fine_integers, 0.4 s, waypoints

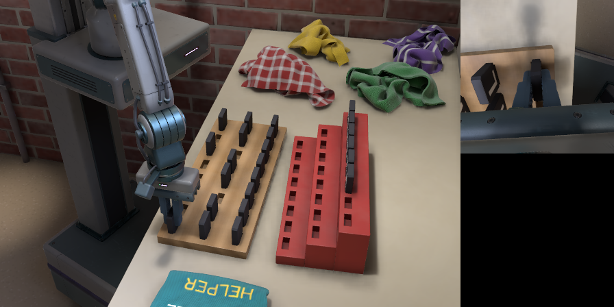R 445 -275 45, 0 0 -100, -93 -36 0, 11. Base. Camera 1021 -840 821, -48 63 -61, 81 59 -3
44467,-27497,4521,25865,-17825,81,1108,0,0,0

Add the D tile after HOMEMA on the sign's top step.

44797,-27244,8142,25885,-17800,77,7,-6,-2,-2
